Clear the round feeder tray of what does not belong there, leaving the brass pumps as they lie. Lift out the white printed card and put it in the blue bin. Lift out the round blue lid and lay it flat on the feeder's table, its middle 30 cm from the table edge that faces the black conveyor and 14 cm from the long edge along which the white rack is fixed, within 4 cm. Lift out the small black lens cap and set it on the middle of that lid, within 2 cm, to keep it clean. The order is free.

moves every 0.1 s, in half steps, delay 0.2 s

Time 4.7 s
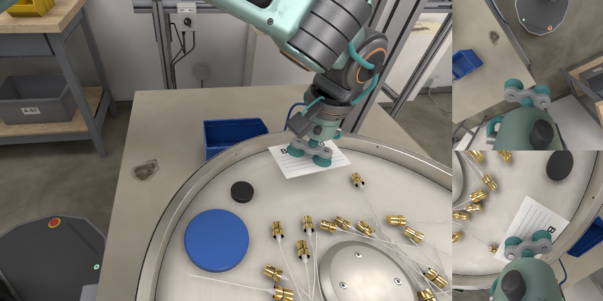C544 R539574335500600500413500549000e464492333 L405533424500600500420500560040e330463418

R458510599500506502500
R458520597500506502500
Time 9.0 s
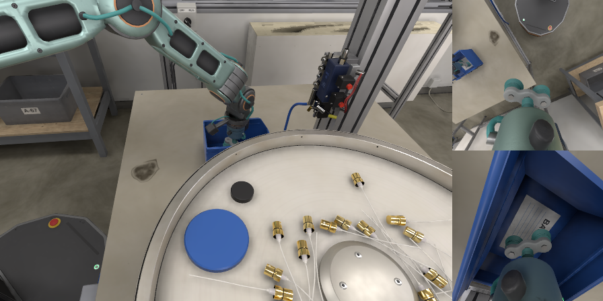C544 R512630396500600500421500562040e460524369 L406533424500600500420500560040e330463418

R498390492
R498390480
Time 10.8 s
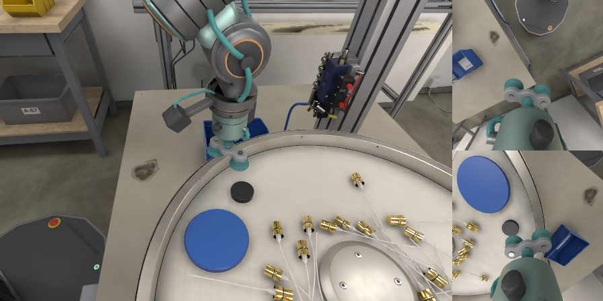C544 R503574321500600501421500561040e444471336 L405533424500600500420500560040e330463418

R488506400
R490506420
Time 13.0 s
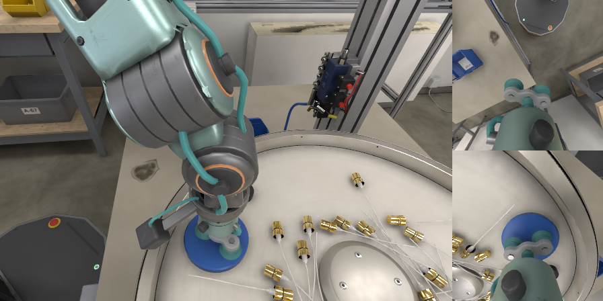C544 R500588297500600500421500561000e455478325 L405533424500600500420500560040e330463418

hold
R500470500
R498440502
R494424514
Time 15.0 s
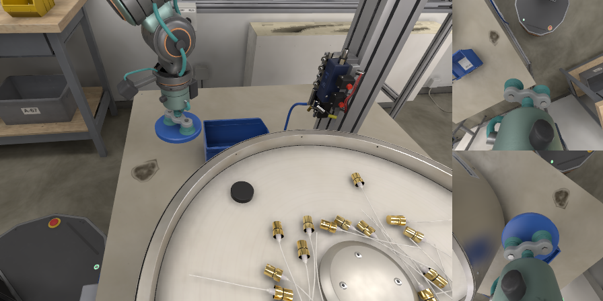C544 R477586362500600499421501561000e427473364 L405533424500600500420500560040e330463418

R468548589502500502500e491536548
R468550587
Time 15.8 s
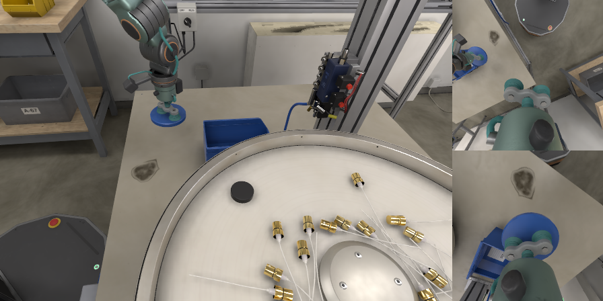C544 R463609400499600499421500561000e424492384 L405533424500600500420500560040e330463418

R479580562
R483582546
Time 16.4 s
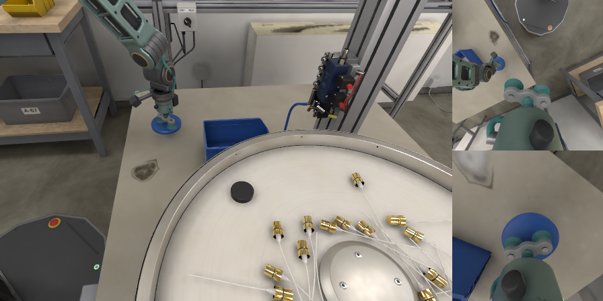C544 R457635418499600499421500561000e427516393 L405533424500600500420500560040e330463418

R500528498
R500514498
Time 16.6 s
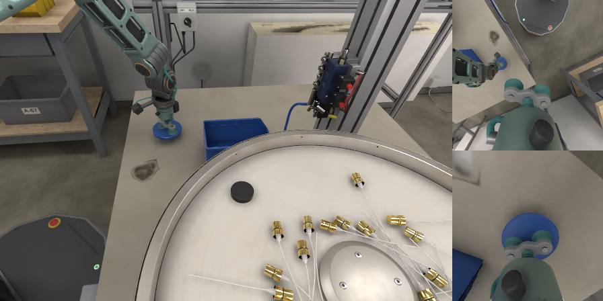C544 R457641419499600500421500561000e428520394 L405533424500600500420500560040e330463418

hold
hold
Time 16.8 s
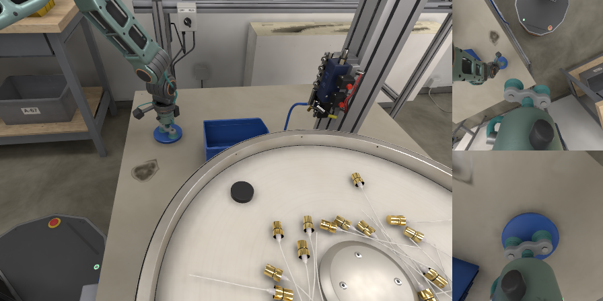C544 R457643418500600500421500561000e428521394 L405533424500600500420500560040e330463418

hold
R500502500500502502530
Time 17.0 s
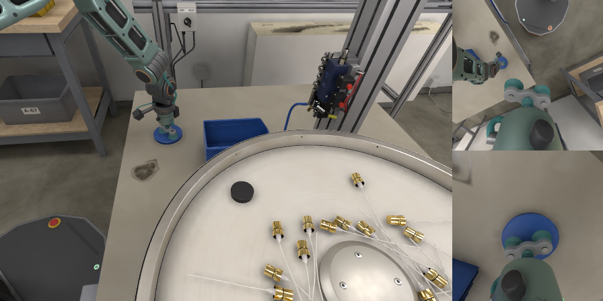C544 R457643418500600500421500561000e428521394 L405533424500600500420500560040e330463418

hold
hold
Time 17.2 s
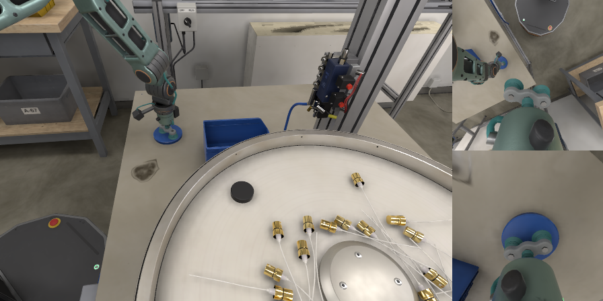C544 R457643418500600500421500561000e428521394 L405533424500600500420500560040e330463418

hold
R502498500500498500500
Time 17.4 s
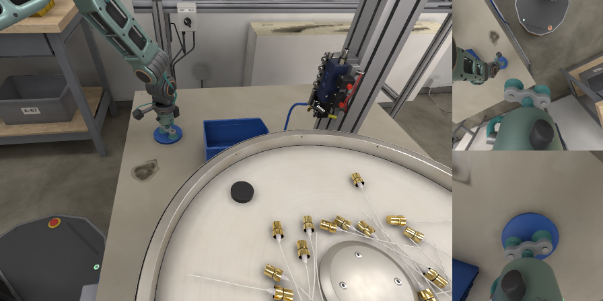C544 R457643418500600500421500562040e428521394 L405533424500600500420500560040e330463418

R502476498
R504450494500498500500
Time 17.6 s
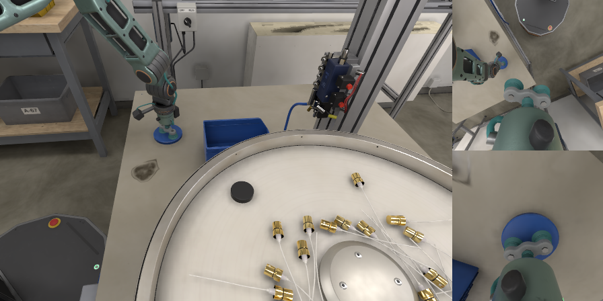C544 R457643418500600500421500561040e428521394 L405533424500600500420500560040e330463418

R512430478500496500500
R523416460500492500500e492428480
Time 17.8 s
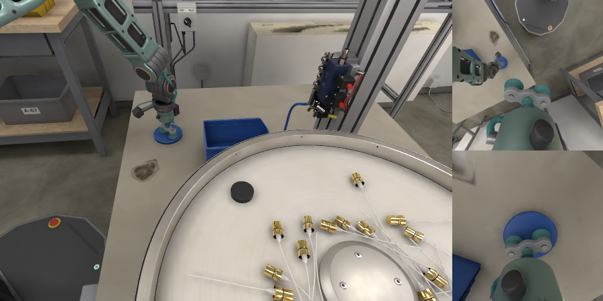C544 R457638418500600500420500561040e427517394 L406533424500600500420500560040e330463418

R531416447500490500500e497428474
R537422437500490500500e505434468
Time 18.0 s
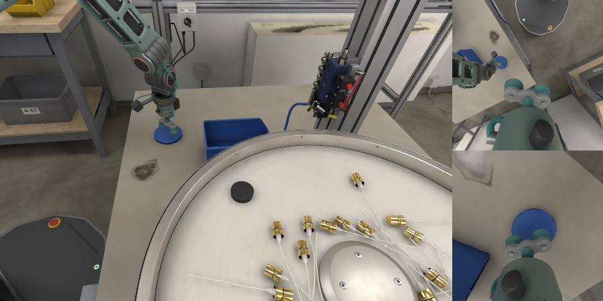C544 R460629414500600500419500558040e426509391 L405533424500600500420500560040e330463418

R541428431498492502500e511440464
R543434429498492502500
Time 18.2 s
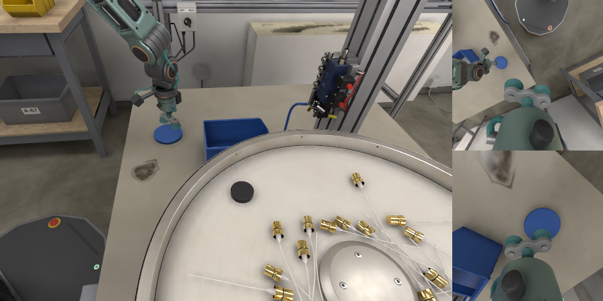C544 R463620407501600501417500555040e426501388 L405533424500600500420500560040e330463418

R545438427500490500500
R546438425500490500500
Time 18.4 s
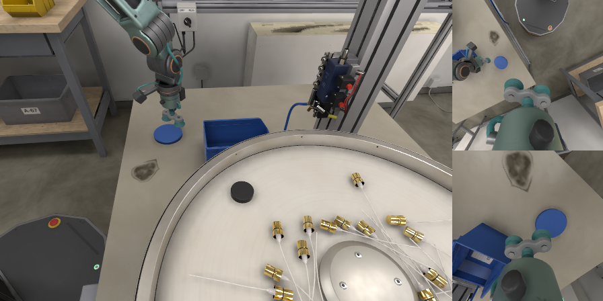C544 R468613399500600500415500553040e428495384 L405533424500600500420500560040e330463418

R546440425498490500500
R546442423498492500500
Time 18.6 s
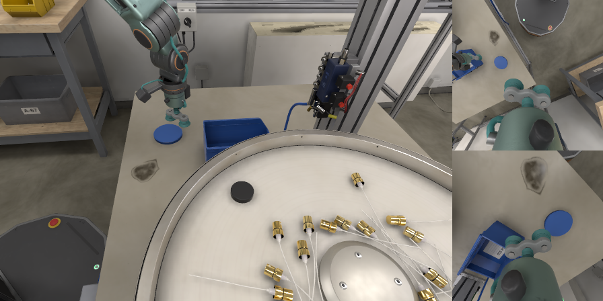C544 R473606391500600501413500549040e429490379 L405533424500600500420500560040e330463418

R548444423498492500500
R548444421498490500500
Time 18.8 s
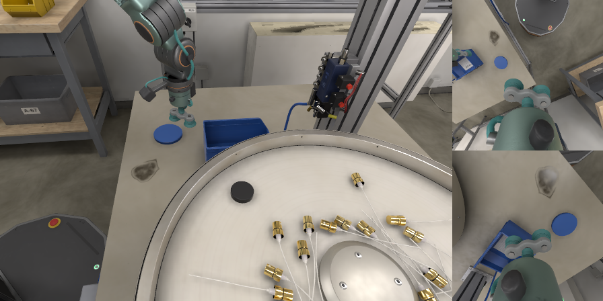C544 R478600383500600500412500547040e431485374 L405533424500600500420500560040e330463418

R548444421500490500500
R548446421500492500500
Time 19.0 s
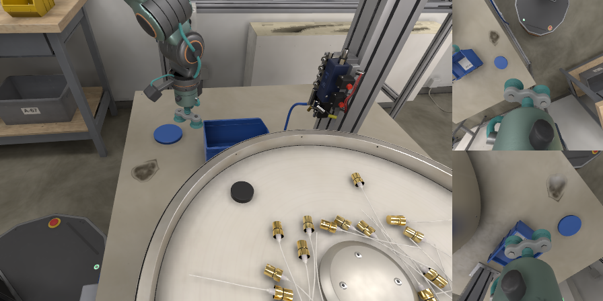C544 R483593374500600500410500543040e433481369 L405533424500600500420500560040e330463418

R548448421498492500500
R548448421498490500500
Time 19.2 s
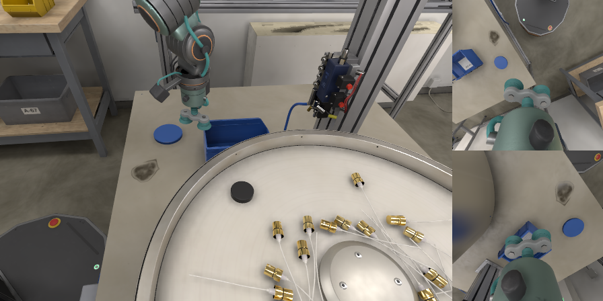C544 R488587365500600501409500540040e435478364 L405533424500600500420500560040e330463418

R548450421500490500500
R548452421500492500500
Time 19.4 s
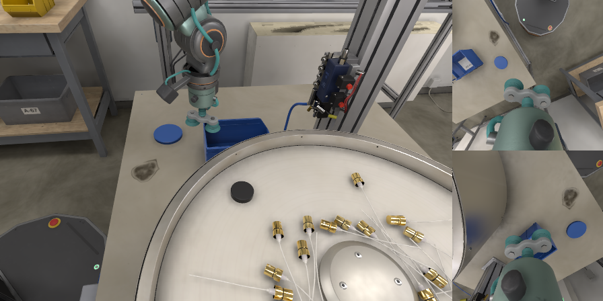C544 R494581357500600500407500537040e437475358 L405533424500600500420500560040e330463418

R550454417498492500500
R552458415498490498500
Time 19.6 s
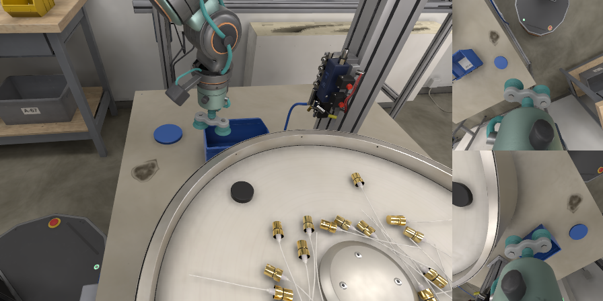C544 R499576348500600501406499534040e439474353 L405533424500600500420500560040e330463418

R552464415500490498500
R550470415500492500500
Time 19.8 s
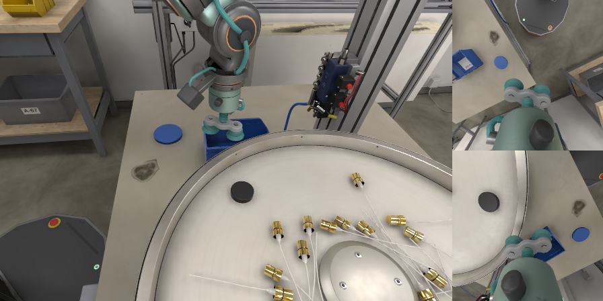C544 R504571338500600500405500530040e442473347 L405533424500600500420500560040e330463418

R548488419498492500500
R543508431498492500500
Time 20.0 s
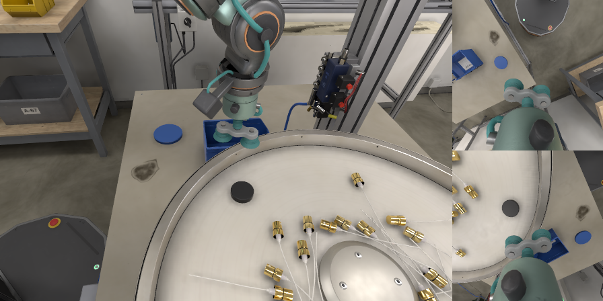C544 R510568329500600501404500527040e445473341 L405533424500600500420500560040e330463419

R529528453500494500500
R515540474500496498500
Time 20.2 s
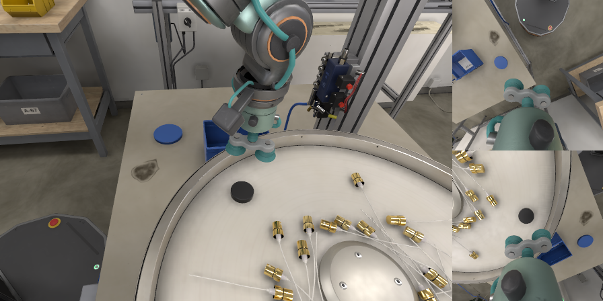C544 R515568321499600500403499524040e450475336 L405533424500600500420500560040e330463419

R504528490
hold
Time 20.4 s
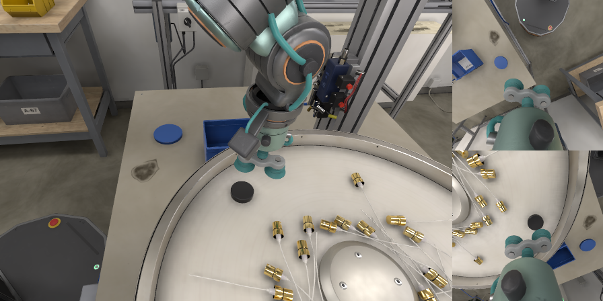C544 R517573318499600501403499522040e453478335 L406533424500600500420500560040e330463418

hold
hold
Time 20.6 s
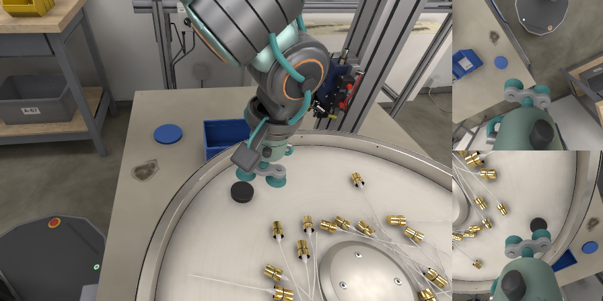C544 R517574318500600500402500522040e454479335 L406533424500600500420500560040e330463418

R500522502
R498546502
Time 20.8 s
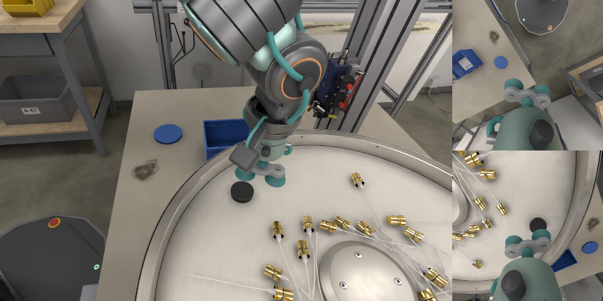C544 R516574318500600500403500522040e454479335 L405533424500600500420500560040e330463418

R498552502
R500546502
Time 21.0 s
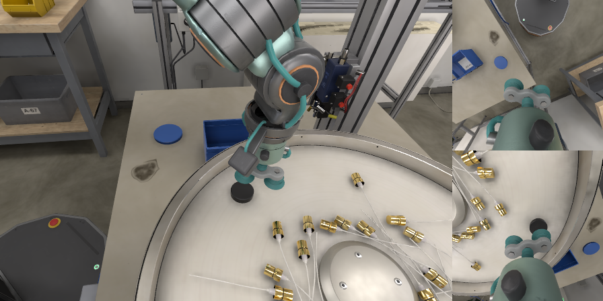C544 R516579318500600500403500522040e455481336 L405533424500600500420500560040e330463418

R498534500
R498522500
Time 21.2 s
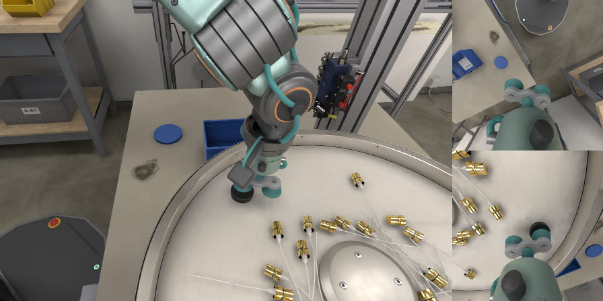C544 R516584318500600500403500522040e458484337 L406533424500600500420500560040e330463418

R498512500
hold
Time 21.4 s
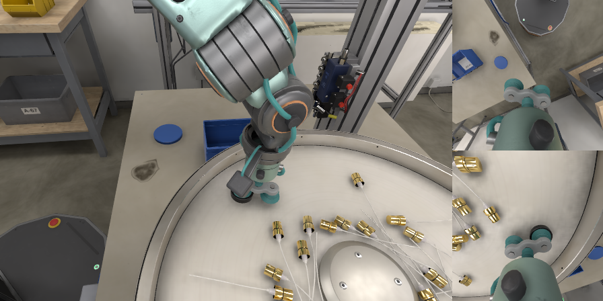C544 R516587318500600500403500522040e459486337 L405533424500600500420500560040e330463418

R500500500
R500500500500500500460
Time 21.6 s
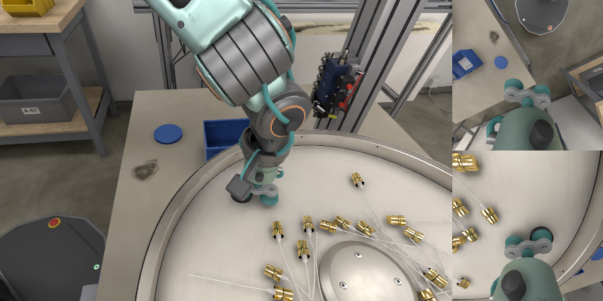C544 R516587318500600500403500522040e459486337 L405533424500600500420500560040e330463418

hold
hold
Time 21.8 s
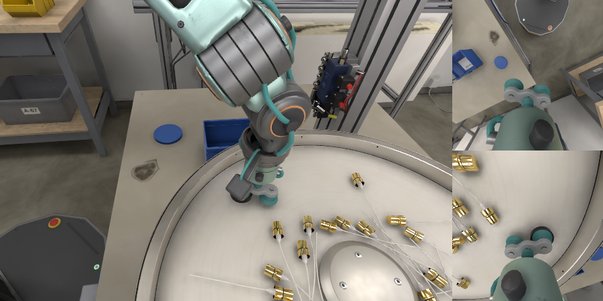C544 R516587318500600500403500522040e459486337 L405533424500600500420500560040e330463418

hold
hold
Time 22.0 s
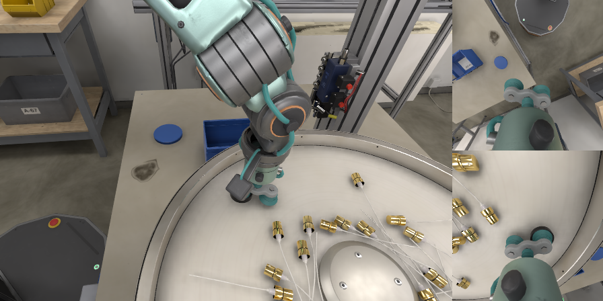C544 R516587318500600500403500522000e459486337 L405533424500600500420500560040e330463418

hold
hold
